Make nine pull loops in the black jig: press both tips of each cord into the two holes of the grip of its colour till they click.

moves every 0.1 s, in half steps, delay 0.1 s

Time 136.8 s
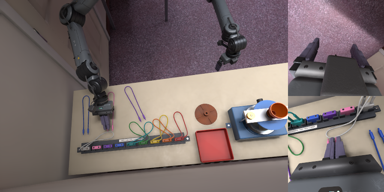C568 R430716290505564424400500493006e396658412 L595760391500600500410500456094e579702480

R502484499502512487500
R502466495504528470500
R498456492505544451500e523538501
R496456489508558436500e537552496
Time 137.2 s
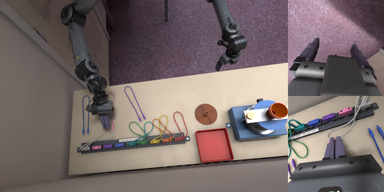C568 R430711289504565424402517509006e399663413 L595760391500600500410500456094e579702480

R495464487509568429500e550556486
R494474485510574426500e557558480
R494486485509574424500e564556476
R491492484507576425500e571552475
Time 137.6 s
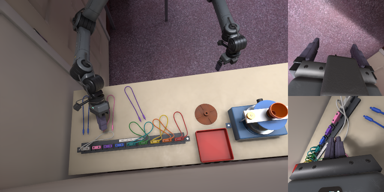C568 R428704286502569428449563559006e411675409 L595760391500600500410500456094e579702480

R491494484505576426500e573546471
R491496484506576428500e577540469
R489496483506578428500e579532465
R488494482504580429500e581526464
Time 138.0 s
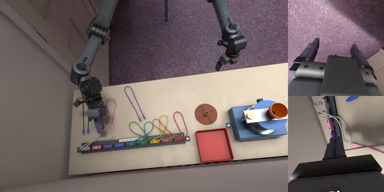C568 R426703282500572430528567569006e428684402 L595760391500600500410500456094e579702480

R489494483504580429500
R489496483503580432500
R487500480503578435500
R488506475503574439500
